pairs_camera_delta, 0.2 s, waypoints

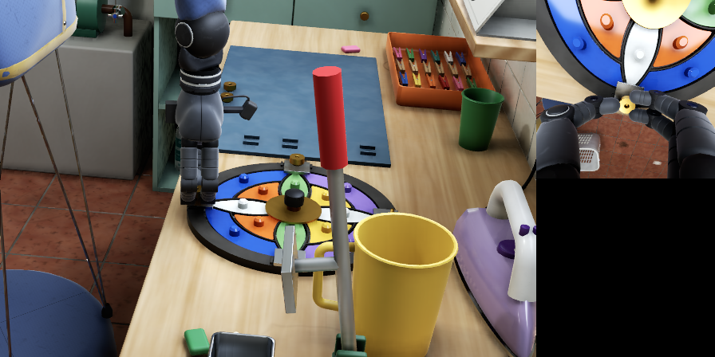R -111 23 1365, -7 88 46, 12 47 -88, 12, tips 0 -19 158, 15 15 159, -15 16 159. Base. Camera 1522, 7 -89 -46

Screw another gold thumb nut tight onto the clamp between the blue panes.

position x=+2 y=+2 z=-1 rotation rx=-1.7 ry=+22.1 rz=+11.5 grip=-12 thumb thumb_x=+0 thumb_y=+12 thumb_z=-6 index index_x=+0 index_y=-7 index_z=-3 middle middle_x=+0 middle_y=-9 middle_z=-4 | base forward=+0 left=+0 turn_left=+0.0
